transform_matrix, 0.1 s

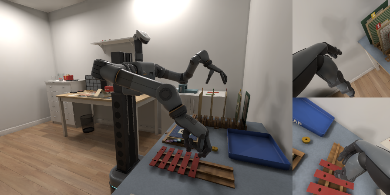R 576 -543 60, -4 5 -100, 99 -14 -5, 27, tips 17 25 124, 25 69 125, 6 68 124, -13 40 66. L 598 154 233, 0 0 -100, -100 0 0, 96, tips 17 13 122, 29 -106 123, 6 -107 125, -18 -107 121. Base. Camera 655 -1051 348, -46 87 -19, 89 46 -3
right matrix: 0.145 0.989 -0.041 0.576 0.988 -0.143 0.053 -0.543 0.047 -0.048 -0.998 0.060; gripper: 0.027; thumb: 0.017 0.025 0.124; index: 0.025 0.069 0.125; middle: 0.006 0.068 0.124; ring: -0.013 0.040 0.066
left matrix: 0.001 -1.000 0.000 0.598 -1.000 -0.001 0.000 0.154 0.000 0.000 -1.000 0.233; gripper: 0.096; thumb: 0.017 0.013 0.122; index: 0.029 -0.106 0.123; middle: 0.006 -0.107 0.125; ring: -0.018 -0.107 0.121
base: 0.000 0.000 0.000

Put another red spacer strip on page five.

right matrix: 0.025 1.000 -0.016 0.583 1.000 -0.024 0.019 -0.552 0.019 -0.016 -1.000 0.057; index: 0.026 0.069 0.124; ring: -0.013 0.040 0.067
left matrix: 0.000 -1.000 -0.001 0.598 -1.000 0.000 0.001 0.154 -0.001 0.001 -1.000 0.233
